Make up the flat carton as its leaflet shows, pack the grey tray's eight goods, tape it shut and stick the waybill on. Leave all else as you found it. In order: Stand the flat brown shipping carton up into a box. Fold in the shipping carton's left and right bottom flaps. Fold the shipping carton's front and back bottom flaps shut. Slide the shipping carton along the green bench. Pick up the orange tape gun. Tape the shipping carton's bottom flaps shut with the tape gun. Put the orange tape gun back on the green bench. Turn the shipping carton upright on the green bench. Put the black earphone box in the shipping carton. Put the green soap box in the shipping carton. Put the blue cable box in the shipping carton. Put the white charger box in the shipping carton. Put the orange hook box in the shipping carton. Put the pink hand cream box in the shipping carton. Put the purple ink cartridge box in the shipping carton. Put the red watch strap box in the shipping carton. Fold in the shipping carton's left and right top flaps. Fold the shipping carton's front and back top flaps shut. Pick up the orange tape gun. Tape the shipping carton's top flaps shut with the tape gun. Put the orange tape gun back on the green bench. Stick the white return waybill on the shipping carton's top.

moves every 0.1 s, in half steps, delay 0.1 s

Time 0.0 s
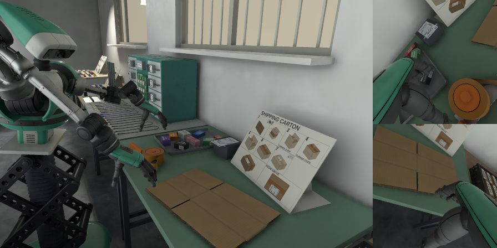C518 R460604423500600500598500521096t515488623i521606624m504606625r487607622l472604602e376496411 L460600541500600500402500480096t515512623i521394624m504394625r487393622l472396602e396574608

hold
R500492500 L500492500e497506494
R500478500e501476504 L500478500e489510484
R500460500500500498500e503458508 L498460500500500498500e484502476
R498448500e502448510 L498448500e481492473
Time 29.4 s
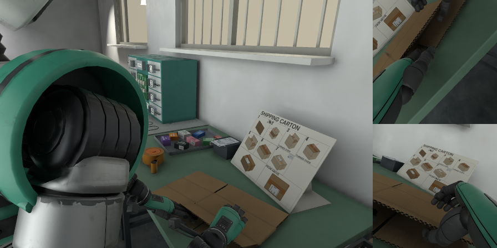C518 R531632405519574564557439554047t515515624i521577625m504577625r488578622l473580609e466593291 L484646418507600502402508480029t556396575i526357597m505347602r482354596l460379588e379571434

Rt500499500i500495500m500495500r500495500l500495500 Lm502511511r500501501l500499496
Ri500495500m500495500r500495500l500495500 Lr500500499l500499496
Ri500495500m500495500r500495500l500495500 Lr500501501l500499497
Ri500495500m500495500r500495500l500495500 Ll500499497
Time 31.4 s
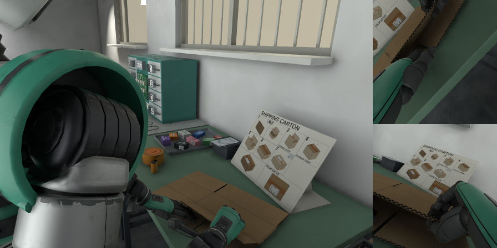C518 R530631405519574564557438554000t515532622i520545622m504549623r487549622l472551609e466593291 L484646418507600502402508480029t556396575i526357597m504347603r482355597l460377585e379571434

R505498504t505536483l500499500 Lm502510510l500500499
R506498505r501496499
R505498506 Lm502510510
R505496506 Lm502510510
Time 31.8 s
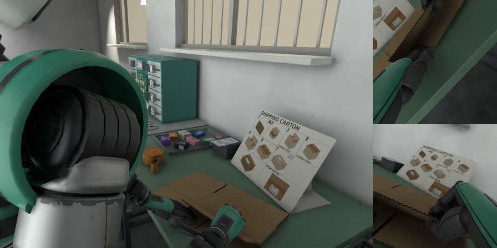C518 R531631405519574564557438554000t515531623i521543623m503546624r488547621l473549609e467593292 L483647418507600502402507479030t556396575i526357597m504346602r482355597l460378585e379571434

R504496505 Lm502510510
R505496504 Lm502511510l500499499
Rt505537482m503490494
Lm502513511
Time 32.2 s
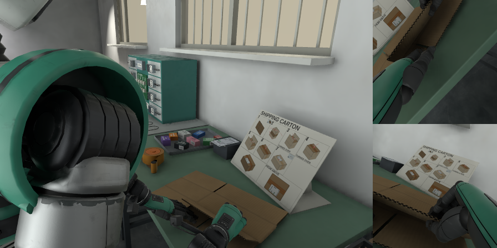C518 R532630406519574564557438554000t515531623i521543623m503546624r488547621l473549609e467593292 L484647418507600502402507479030t556396575i526357597m504346601r482355597l460377584e379571434

Ll500499500
Lm502512511
Lm502510510l501501502
Rm502489493r501498499
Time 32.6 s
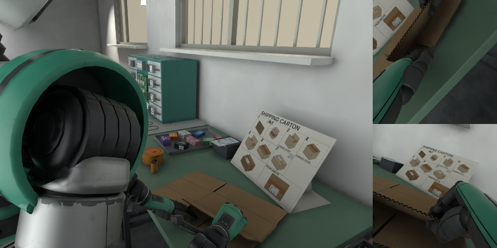C518 R532630406519574564557438554000t515531623i521543623m503546624r488547621l473549609e467593292 L484647418507600502402507480029t556396575i526357597m505347601r482355597l460375583e379571434

Ll501503503
R500500503 Lm501510511l500503503
Ll500502502
Lm501511512l500501501
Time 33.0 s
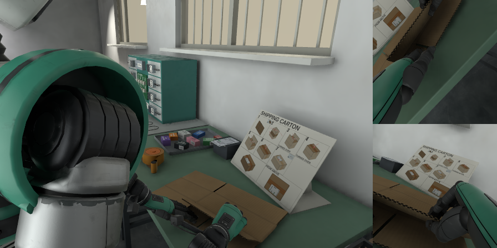C518 R532630406519574564557438554000t515531623i521543623m505546624r488547621l473549609e467593292 L484646418507600502402507480029t556396575i526357597m505347601r482355597l460377585e379571434

L497506498498498506500m501512512
R502498504 L504498498497492508500
R504498505499500502500 L512494491497484508500
Rt506537482r500499499 L514496475498478506500m501510509
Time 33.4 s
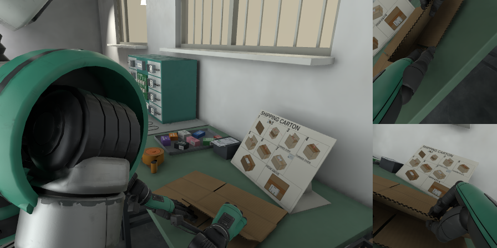C518 R532630406519574564557438554000t515531623i521543623m505546624r488547622l473549609e467593293 L484646418507600502403507477028t556396575i526357597m505348604r482355597l460378586e380571434

L511502461499476504500l500499499
L509504454499476504500e525526474
L508506459498478503500
L505514469498484503500m502504504
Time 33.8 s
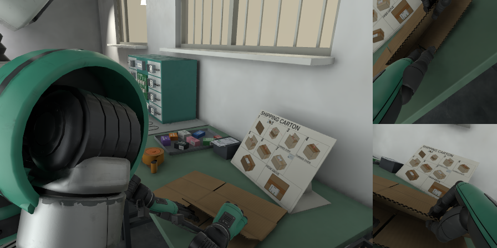C518 R532630406519574564557439554000t515531623i521543623m505546624r488548621l473549609e467594293 L487644412506600502408506461027t556396575i526357597m503352607r482355597l460377585e384576429

R498490503 L504518478498492503500
R495470506498500503500m501489492r500499500 L500516487m504504504
R493454510496500505500 Lm506504504
R490446513496500505500 L498510496497502508500m506504504
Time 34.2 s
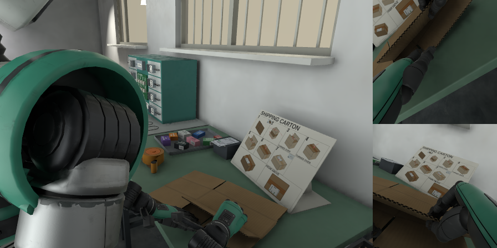C518 R532627407519575564557439555000t515531623i521543623m504546624r488548622l473549609e466594294 L488646408507600503412507453028t556396575i526357597m500349604r482355597l460377585e386580425

R488444516496500505500 Lm507504505
R483442520496500505500m502487492e465504534 L500508497m508505505
R479442522495500504500e476504529 L498506503496504505500m508505505
R476444525494500505500e490504523 L493502512498506503500m508505506
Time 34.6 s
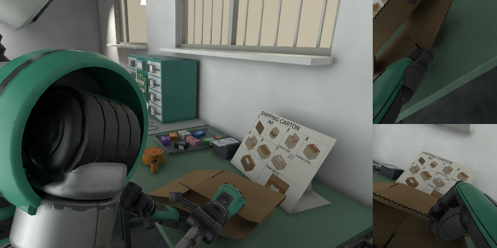C518 R530615409517576563559441556000t515531623i521543623m504547624r488548622l473549609e459595299 L488646408506600503412506452029t556396575i526357597m502346602r482355597l460377585e386580425

R476452525e501506518 L490496527499510502500
R480464520496500505500e508504513 L485488544500514500500m504505505
R484476515e508504509 L481486558500514500500m502507506
R486476512498500503500e508504509 L481488568500512500500m501506505
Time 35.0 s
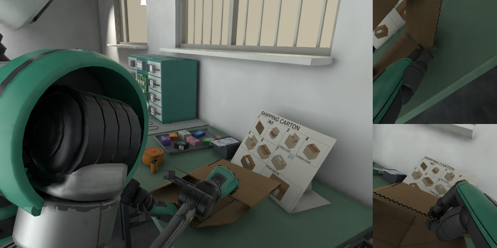C518 R526605414516578561560444557000t516532623i521544623m504546624r488548622l473549609e459596302 L486645413507600503410508458028t556396575i526357597m511350606r482355597l460377585e382577429

R490478510i497481489m501487491e508504509 L482496571500508500500m499502502
R490480510498500503500e508502509 L482502574499506502500m497500500
R488482509e507502508 L483504577499506502500m496499500
R487484510e510502507 L484504578500506500500m495499499
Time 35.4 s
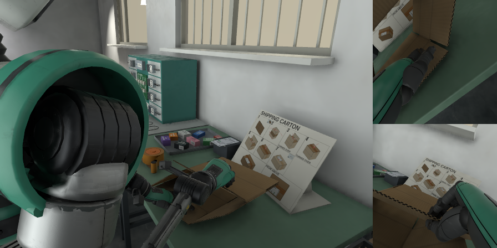C518 R523601417515579560561445557000t516532623i521544623m505546624r488547622l473549609e460596304 L483643428508600503407509465027t556396575i526357597m513351606r482355597l460377585e377570435

R489484512e511504508 L485510571500506500500m494499499
R489482512498500503500e511502508 L487518558m494500500
R487484510r500501501e511502508 L491528536499502502500m493501502
R490486510e512502507 L495538516m493503504
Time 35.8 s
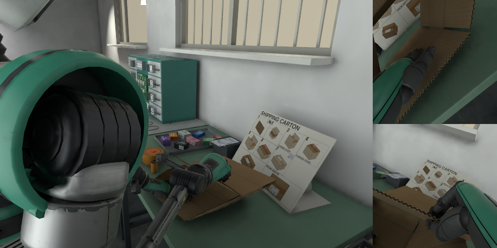C518 R521598420514579559561446557000t516532623i521544623m505546624r488547622l473549609e462597306 L480644442510599503405510469030t556396575i526357597m509345600r482355597l460377585e375565439

R492488507499498502500 L496540505i500500501m492504505
Rm501488492r501493496 L494528501m493506507
Li499502503m493508509r499503503
Rr501495498 Lm493509510r499504505
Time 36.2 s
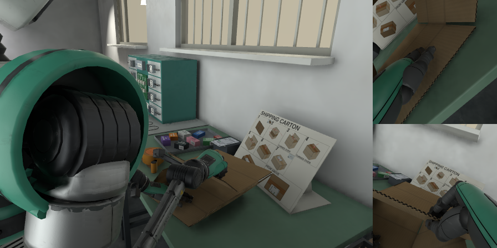C518 R519597422513580559562447558000t516532623i521544623m504546624r488547622l473549609e463597307 L480649444512599504405513471033t556396575i527354593m505342596r483352594l460377585e375567438

Lm494510510
R490484510r501497499e506502509 Li499503504m494509509
R465468537499500502500e519506529 Lr500504505
R443460560e530508547 Lm496508509r500504505
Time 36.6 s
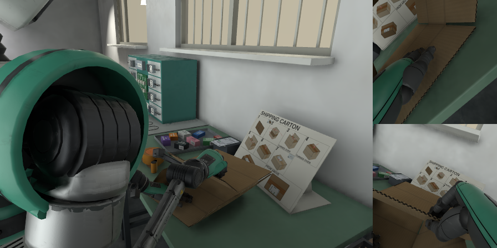C518 R518596422513580559561447558000t516531623i521544623m504545623r488546622l473549609e464597307 L481649444513599505405513472032t556396575i527354594m503343597r482353595l460377585e375567437

R433466570e534506555 Lm497508510
R429480575496500502500e537504557 Lm498508510
R429496575e540500560 Li500503503m499509510r500503503
R429514575e540496557 Lm499511512
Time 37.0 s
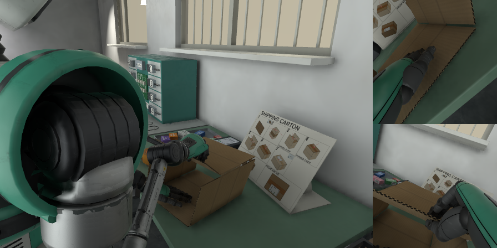C518 R505588437514580559562447558000t516531623i521544623m504546623r488546622l473549609e470598318 L480649444513599505405513471032t556396575i526355596m502344598r482354596l460377585e375567437

R431530573e538494556 Lm499512513r501504504
R432546571e538490556 Li500504504m500512513r501505505
R437562568m501486491r500497498e538486556 Lm500513513
R446572559e533484552 Lm500513513
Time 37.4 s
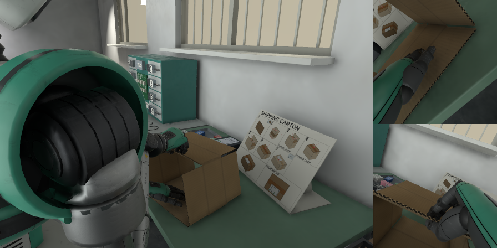C518 R490590453515578560561445557000t516532623i521544624m504548624r488547622l473549609e479597331 L480649445513599505405514471030t556396575i526357597m502345600r482355597l460377585e375567437

R460578547e528484546 Lm500513513
R480566527t504536482i497481489m500489495r502494497e527486530 Lr500504504
R504540501e530492507
R531510476e545494486 Lm499513513
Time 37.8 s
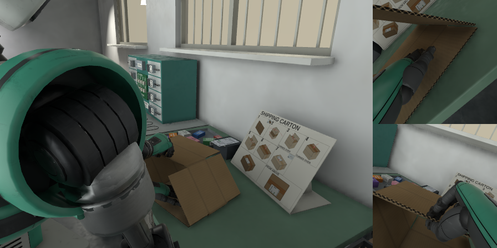C518 R478599464515578561560444557000t517532623i521545624m505548624r487548622l473549609e485593342 L480649445513599505405514471030t556396575i527358598m504346601r483356598l460377585e375567437

R553482452491500506500e557494467
R568470439e557494453 Lm499514513r498503504
R576474432e554494441 Li499502502m499514514
R577484430e553490432 Lr498502502
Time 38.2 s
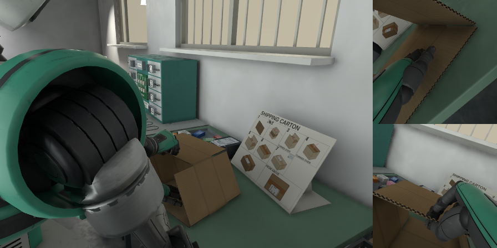C518 R485592456515578561561444557000t517532623i521545624m507548624r488549622l473549609e495592336 L480648444513599505405514471029t556396575i527358598m504346601r484357599l460377585e375567437

R577494430e553484425 Lr498501501
R563502442e542484434 Li499500500
R534506471e521490466 Lr498501501
Re506498492 Lr498501501
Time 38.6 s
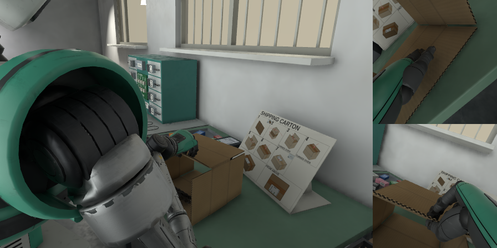C518 R500587441514579560561445557000t516532623i521545624m507547624r488548622l473549609e506589321 L480648444513599505405514471029t556396575i527358598m504346601r483356599l460377585e375567437

R502508504 Lr498501500
Lr499500500
L493506500i500500501
L494484498i500499500r500501501
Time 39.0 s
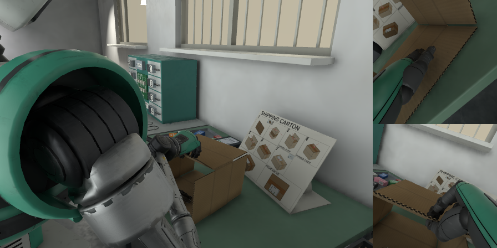C518 R501587440514579560561446557000t516532623i521545624m507547624r488548622l473549609e506589320 L480649445514599505405514471030t556396575i526358598m505346601r481356598l460377585e375568437

Rt505536482r500496498 L480468493r501500500
L450468480i500500499m499513510r501499499
L422472467495500506500i500498498m500504503
L407478461496500505500m500491492e417474498
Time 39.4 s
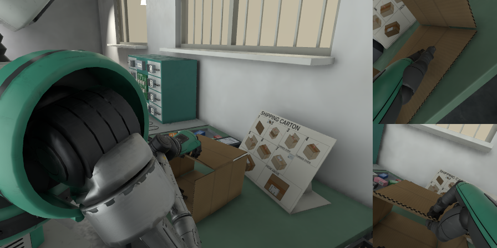C518 R501587440514579560561446558000t516532623i521544624m507547624r487548622l473549609e506589320 L475643443510599504405511470023t556396575i526357598m504360614r482356598l460377585e369564439

R502508501 L403478460498500506500i500499498m501488490e414468495
R503504500r501495498 L400472463497504508500i501498498m501491491
R503498500495500504500 L402462474496508509500m501495494
R502490501 L408448489496510512500i500499498
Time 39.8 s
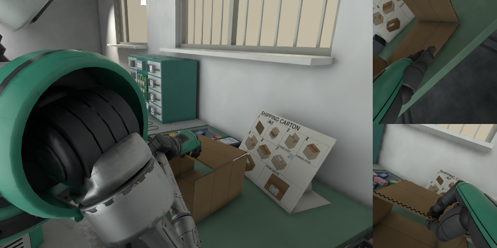C518 R501587440514579560561446558000t516532623i521545624m507547624r487548622l473549609e507589320 L454637435507600502405507470028t556396575i526358599m504350606r482355598l460377585e350558438

R502482501496500505500 L420436507496508512500i500498498m500498498
R503476502492500507500 L436426529498504506500
R508474503491500508500 L451420549501498498500i500499498
R508476506491500508500 L463416563502494494500i500498498
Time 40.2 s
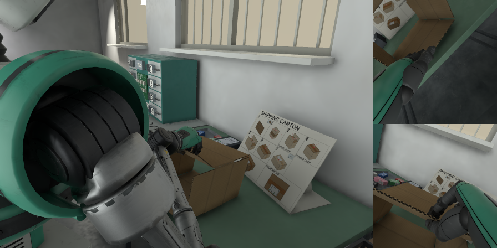C518 R502583441512581557563449559000t517532623i521545624m506546624r487547621l473549609e507588323 L436624436501600501403501475030t556396575i527357597m505346602r482355598l460377585e335543435

R508478506490500510500 L470418567502494491500
R508476506489500512500 L471418569503492490500i500499498
R509474504490500510500 L471418569506490489500i500498498
R509474504490500510500 L471418569506492489500
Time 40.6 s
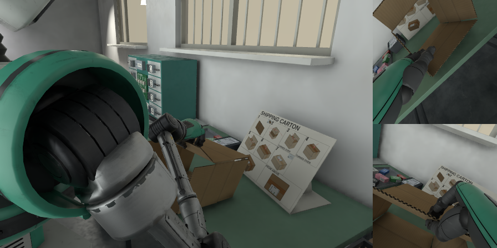C518 R503579442507585552566457562000t517532623i521545624m506546624r487546621l473549609e508587329 L429607450507600503405508470030t556396575i526357598m505346602r482355598l460377585e324533429

R509476504490500510500 L471420568504492491500i500499498
R509476504490500510500e510484527 L471420569503492490500i501498498
R508476506490498510500e510484527 L471420568503490490500
R508474506490500510500e507486530 L473418570504490488500i500499498
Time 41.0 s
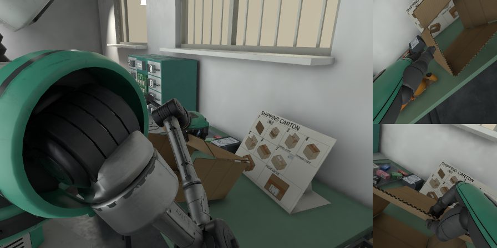C518 R505574442501589546569466564000t517532623i521545624m506546624r487546621l473549609e510585335 L423589465515599508408517465029t556396575i526358599m505347602r482355598l460377585e318527422

R509474504490500510500 L483414562505490486500i500498498
R512468507489500512500 L501408553508486483500
R514462508488500513500 L520408540508482479500i500499498
R514460508485500514500 L539408529511478476500i500498498
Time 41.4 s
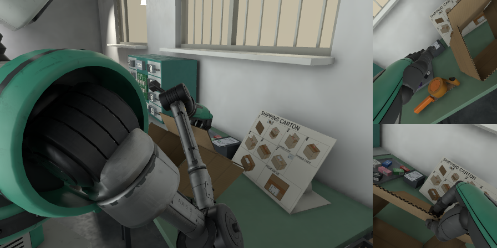C518 R507568443493591540571476566000t517532623i521545624m506546624r487545621l473549609e511581342 L420570479524596513414528458030t556396575i527356597m505347602r482355598l460377585e316525420

R512466507489500512500i497479488m499492495r501499500 L540426517511482478500
R508482503494500505500 L524462505507492488500i500499498
Li500498498
R498496499i497477486 L498500499
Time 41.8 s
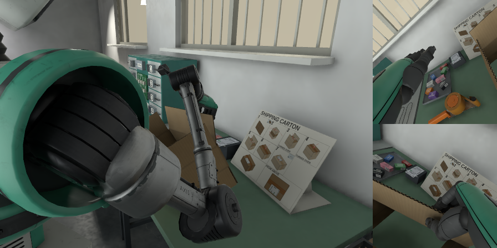C518 R509562445486593533572487568000t517534622i521546624m503545624r488545621l473549609e512577350 L428555484536591523424542451030t556396575i527357597m505347602r482355598l460377585e317524421

Li500499498
R501498498 L500500500i500498498
R505500496502502501500 B500500502
R510500493 Li500499498 B500500506
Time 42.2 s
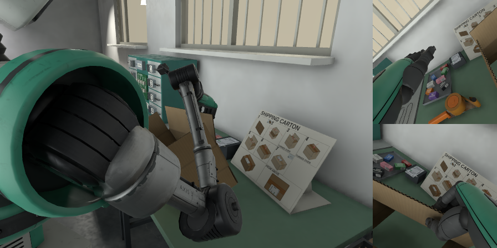C518 R509561445486594533572487568000t517534622i521546624m503545624r488545621l473549609e512576350 L427555484536590523424543451029t556396575i526357598m505347602r482355598l460377585e317524421

R513498490500504500500 Li501498498 B499500509
R515498486500504500500m502491495r500501500 B499500511
R519498482500506500500 Li500499498 B499501513
R523500480500506500500 Li500498498 B499501516
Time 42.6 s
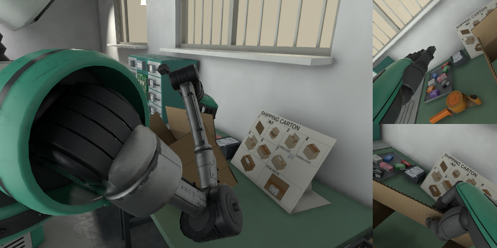C518 R509562445486593533572487568000t517534622i521546624m504545624r488545621l473549609e512577350 L424555484535590524425543449030t556396575i527356597m505347602r482355598l460377585e315524419

R527500478500508500500t503534482m500492495r500499500 B499500518
R529498477500508500500i497477487r500496498 Li500499498 B499500520
R532498475499508502500 Li500498498 B499501521
R532498472500508503500 B499501522
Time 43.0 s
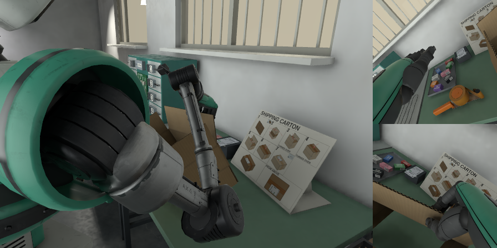C518 R509562445487593533572486568000t517534622i521546624m506546624r488545621l473549609e513578351 L416555483534590526428543445030t556396575i527357597m505347602r482355598l460377585e311524413

R533498473500510500500 Li500499498 B498500523
R533500473500510500500 Li500498498 B498500523
R533498471500508500500 B499501523
R533498473500508500500 Li500499498 B499501522
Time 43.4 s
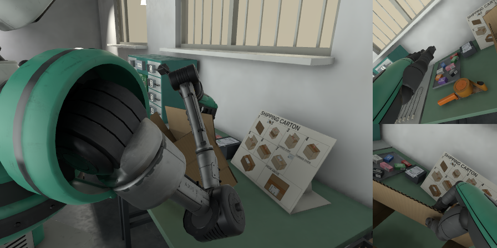C518 R509562445486593533573487568000t517534622i521546624m506546624r488544621l473549609e514579352 L406555482532590528432543440029t556396575i526357598m505347602r482355598l460377585e306524405

R531500478500508500500 Li500498498 B498500521
R529500478500508500500 B499500520
R525500477499508501500i497476486m499493496r501499499 Li500499498 B499501518
R523498480498506501500 Li501498498 B499501516
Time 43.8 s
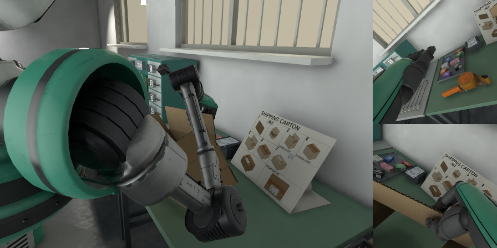C518 R509562445486593533572486568000t517534622i521546624m506546624r488544621l473549609e515579353 L397555481530590530436543436030t556396575i526356597m505347602r482355598l460377585e302524397

R518498484500506500500m501492495 B499500514
R515500487m502490494 Li500499498 B499500511
R514500491500504500500 Li500498498 B499500508
R508500494 B500500505
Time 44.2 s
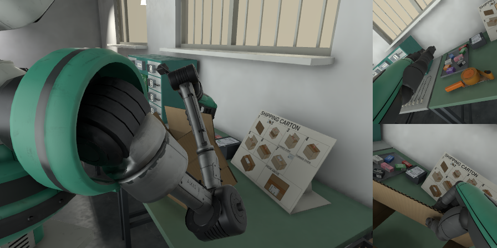C518 R508562445486593533572486568000t517534622i521546624m503545624r488545620l473549609e515580354 L391555480529590531439543433030t556396575i527357597m505347602r482355598l460377585e299524392

Rt502534483m500493496 Li500499498
Li500498498
hold
Li500499498
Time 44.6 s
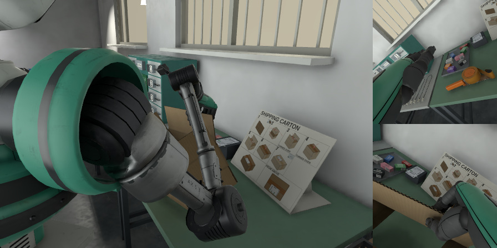C518 R509562445487593533572486568000t517534622i521546624m505546624r488545620l473549609e516580354 L389555479529590531439543433029t556396575i527357598m505347602r482355598l460377585e299524391

Li500498498
hold
R500498500 Li500499498
Li500498498
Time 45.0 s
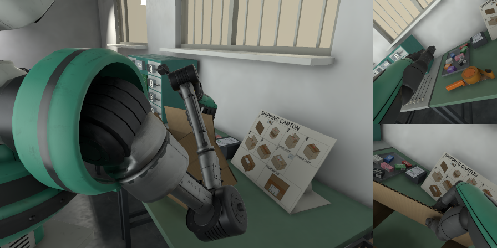C518 R509562445487593533572486568000t517534622i521546624m505546624r488545620l473549609e516580354 L389555479529590531439543433030t556396575i527356597m505347602r482355598l460377585e299524391

hold
Li500499498
R502498499500498500500i497475485m500492495r500499500 Li501498498
R515498503496486501500
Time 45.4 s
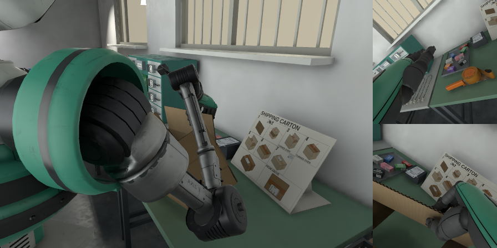C518 R509562445487593533572486568000t517534622i521546624m505546624r488545620l473549609e516580354 L389555479529590531439543433030t556396575i526356597m505347602r482355598l460377585e299524391

R529498508491474505500m500493496 Li500499498
R537498509489466506500m498495497 Li500498498
R540498509488464504500m497496498
R539496510488464504500m498495497 Li500499498
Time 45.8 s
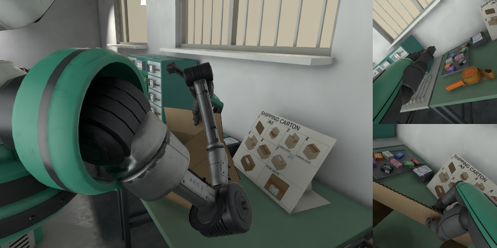C518 R513562446479595525560492579000t517534622i521546624m507546624r488545621l473549609e518577354 L389555479529590531439543433029t556396575i527357598m505347602r482355598l460377585e299524391

R537496509488466507500m501491494 Li500498498
R537498509488466507500m501490494
R537500511488466504500 Li500499498
R538500513488466504500 Li500498498
